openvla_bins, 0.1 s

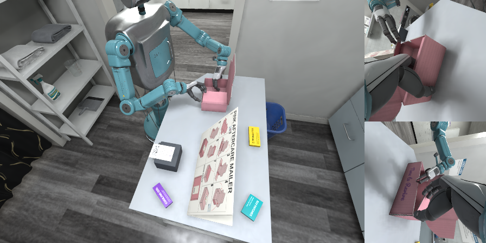R 114 -156 1014, 70 56 45, 46 -83 31, 50, tips 15 13 124, 22 77 125, 3 78 124. L 254 -243 1161, 33 68 66, 59 -69 42, 34, tips 15 -21 124, 21 -69 125, 4 -72 125. Base. Camera 833, -8 -59 -81

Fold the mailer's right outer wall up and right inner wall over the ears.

130 130 135 125 124 140 144 128 128 128 128 128 128 128 129 129 128 128 128 128 128 128 102 128 128 128 128 128 128 128 128 128 128 128 128
